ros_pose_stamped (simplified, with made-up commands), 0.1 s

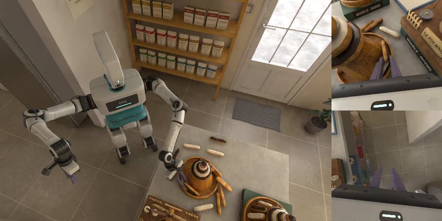R 503 -364 314, 13 -22 -97, -87 -50 0, 32. L 700 191 63, 52 28 -81, 47 -88 0, 22. Base. Camera 931 -24 1276, -53 22 -82, 39 92 -1
right_pose: {position: {x: 0.5033, y: -0.3644, z: 0.3141}, orientation: {x: 0.858, y: -0.496, z: 0.112, w: 0.064}}
right_gripper: {position: 0.0318}
left_pose: {position: {x: 0.7002, y: 0.1908, z: 0.0635}, orientation: {x: -0.923, y: -0.230, z: -0.299, w: 0.076}}
left_gripper: {position: 0.0222}
base: {forward: 0.0000, left: 0.0000, turn_left: 0.000}

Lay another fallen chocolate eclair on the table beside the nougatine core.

right_pose: {position: {x: 0.5034, y: -0.3643, z: 0.3141}, orientation: {x: 0.858, y: -0.496, z: 0.112, w: 0.065}}
left_pose: {position: {x: 0.7002, y: 0.1906, z: 0.0635}, orientation: {x: -0.923, y: -0.230, z: -0.298, w: 0.075}}
left_gripper: {position: 0.0185}
